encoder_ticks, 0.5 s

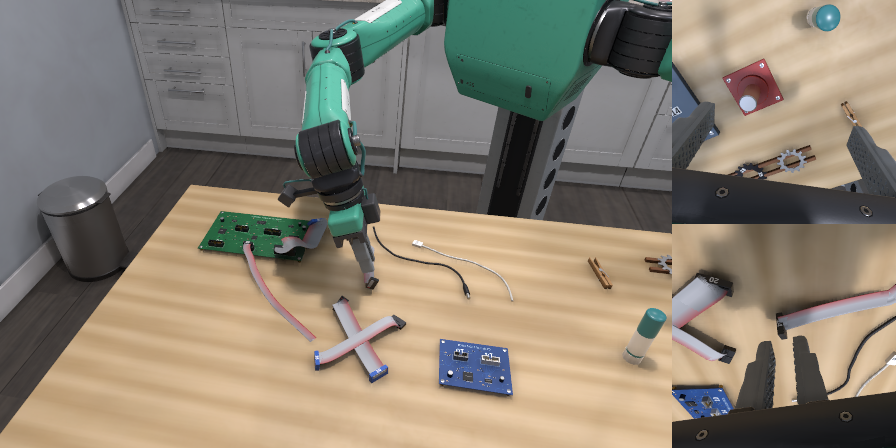R joints 84 -5 -82 41 -82 85 94, 712 112 61, -15 28 -95, -77 -63 -6, 16. L joints 95 85 -81 108 95 -103 24, 464 523 188, 0 0 -100, 0 -100 0, 110. Torso joints 563. Camera 1176 503 603, -56 -56 -61, -70 71 -1
2999,1995,1111,2514,1110,3014,3122,16,3131,3017,1128,3280,3128,872,2318,110,563

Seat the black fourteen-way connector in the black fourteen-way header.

2927,2001,1214,2419,1223,3009,2989,16,3131,3017,1128,3280,3128,872,2318,110,563
